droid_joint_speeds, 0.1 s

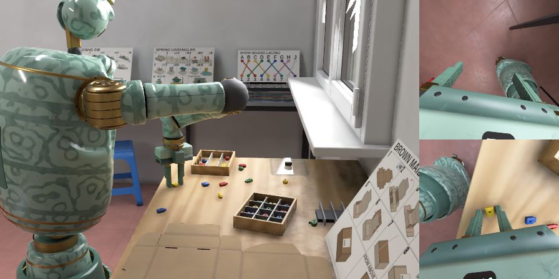R joints 104 20 -115 119 -124 81 -7, 374 -58 15, -1 0 -100, 100 -9 -1, 30. L joints 107 94 -94 132 126 -110 73, 347 402 132, 0 0 -100, 0 -100 0, 110. Torso joints 241. Base. Camera -311 -1260 574, 54 79 -29, 82 -57 -1

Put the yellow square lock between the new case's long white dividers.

[0.00, 0.00, 0.00, 0.00, 0.00, 0.00, 0.00, 0.86, 0.00, 0.00, 0.00, 0.00, 0.00, 0.00, 0.00, 0.00, 0.000, 0.000, 0.000, 0.00]
